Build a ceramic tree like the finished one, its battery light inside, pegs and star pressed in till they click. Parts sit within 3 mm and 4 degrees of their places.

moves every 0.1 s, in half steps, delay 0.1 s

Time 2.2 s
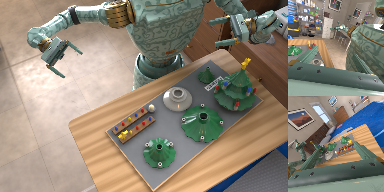C555 R413713441577512438439542433110e399729539 L556702464401516494493496600110e624749510

hold
B497503500
B489511500
B481520500
B476525500
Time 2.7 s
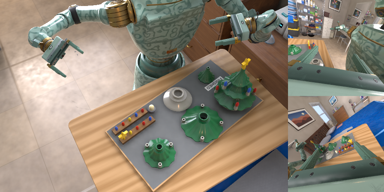C555 R415714444577512438439542433110e400729541 L557702467401516494493496600110e625749512

B477524500
B483517500
L497500497
hold
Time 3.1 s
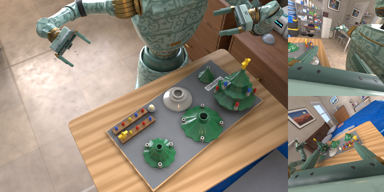C555 R421713456577512438439541433110e405729553 L563702480401516494493497600110e630749524

hold
hold
R501496504
hold
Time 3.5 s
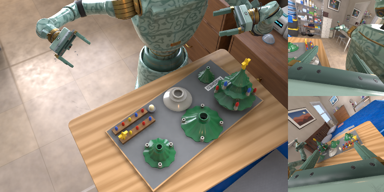C555 R420713455577512438439542433110e405729553 L563702479401516494493496600110e630749524

hold
hold
R507506492501500504460
R513518477503498509460
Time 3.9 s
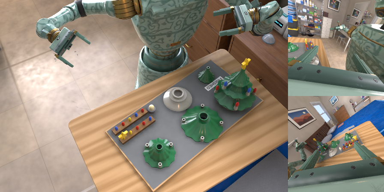C555 R420713455577512438439542433110e405729553 L563702479401516494493496600110e630749524

R525532458506498516460
R534544441507498525460
R542554429510496530461
R545560422511496533500e463488428
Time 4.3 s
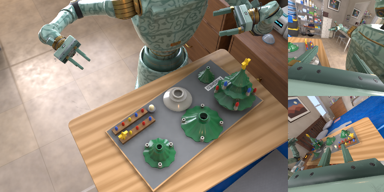C555 R426721445576526440435536433026e401727548 L563702479401516494493496600110e630749525

R545562420510496534500e465488423
R543562419510498534500e464470418
R545562420510496534500e468468407
R545562420510496534500e475472396
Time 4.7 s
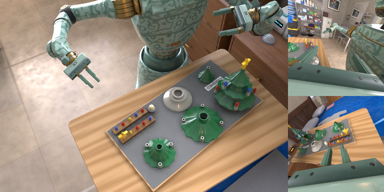C555 R436735428569548446430525433026e393723532 L563702479401516494493496600110e630749525

R544562417510498534500
R542560417510498534500
R541558420510498534500
R540556424509496532500e511450380
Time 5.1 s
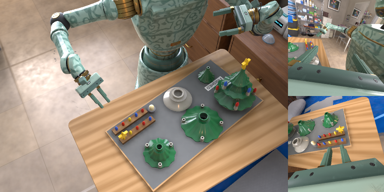C555 R445746413558566451428514432026e389715508 L563702479401516494493496600110e630749525

R535548433508498530500
R527538444505498525500
R518526462504500516500
R511516476503500509500
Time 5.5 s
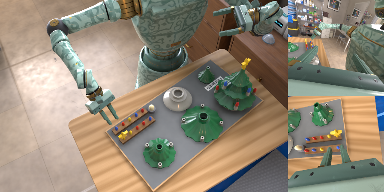C555 R453758397543580458428502431026e393704485 L563702479401516494493496600110e630750524

R505506489
R501500496499500502500
hold
hold
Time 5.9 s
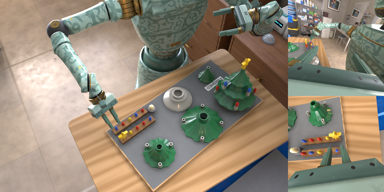C555 R454760395540581458428500431026e395701480 L563702479401516494493496600110e630750524

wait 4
R499498502
hold
hold
hold
R502510501
R503524503
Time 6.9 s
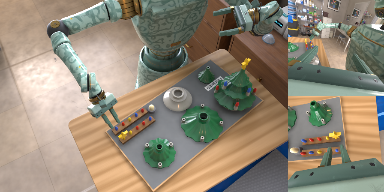C555 R454759395540581458428500431026e395702480 L563702479401516494493496600110e630750524

R503536503
R501540502
R499534502
R499524502
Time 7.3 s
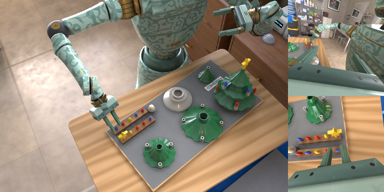C555 R455766396540581458428500431026e396701478 L563702479401516494493496600110e630750524

R499514502
hold
hold
R500498500500500500474
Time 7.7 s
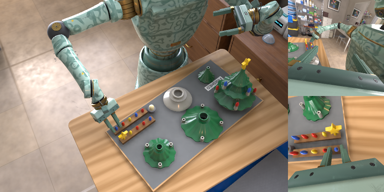C555 R454770396540581458428500431026e396701477 L563702479401516494493496600110e630750524

hold
hold
hold
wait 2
R499486502
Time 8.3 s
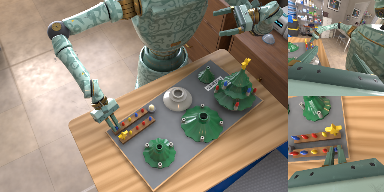C555 R454770395540581458428500431011e396701477 L563702479401516494493496600110e630750524

R502472501
R505456497500502500500
R508446494500504500500
R515428486500512500500
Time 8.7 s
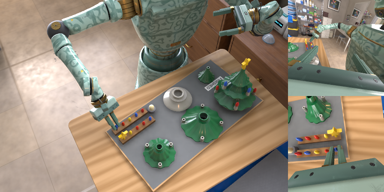C555 R455765395540581458427500431011e396701478 L563702479401516494493496600110e630750524

R526416476500518500500
R541416467500520500500
R553428455500522500500
R565452444500522500500
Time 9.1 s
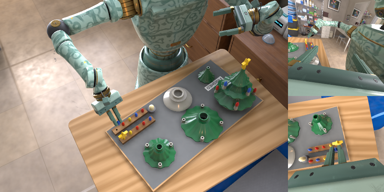C555 R459751392536581455421500438011e398697474 L563702479401516494493496600110e630750524

R575476439500522500500
R580492436500522500500
R578500436498522501500
R578514436498522501500
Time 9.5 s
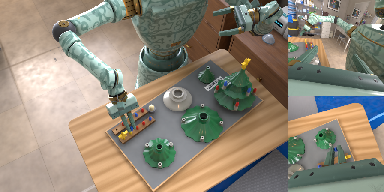C555 R476742378527582450411501453011e412686459 L563702479401516494493496600110e630750524

R575528439498522499500
R567544445498520499500
R556556454498520499500
R540560466498516499500
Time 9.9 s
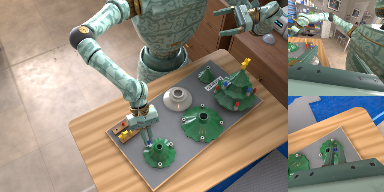C555 R492748366518582446405500468011e432683445 L563702479401516494493496600110e630749524

R528556477498514499500
R515542486500510500500
R507528492500506500500
R502512499
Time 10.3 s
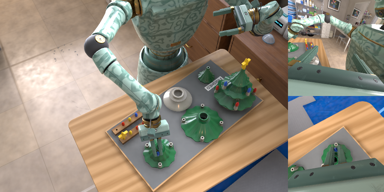C555 R498758360513582444403500478011e444688439 L563702479401516494493496600110e630750524

hold
R499500502
hold
hold
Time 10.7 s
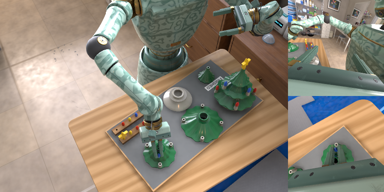C555 R499761360512582444402500479011e445689439 L563702479401516494493496600110e630750524

hold
R502504488
R503510476
R504516474
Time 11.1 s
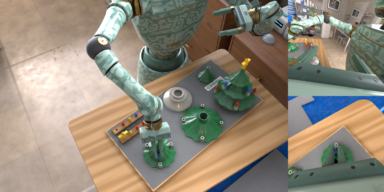C555 R499761359512582444402500479011e446689438 L563702479401516494493496600110e630750524

R502518480
R501520490
R501520498
R499520502
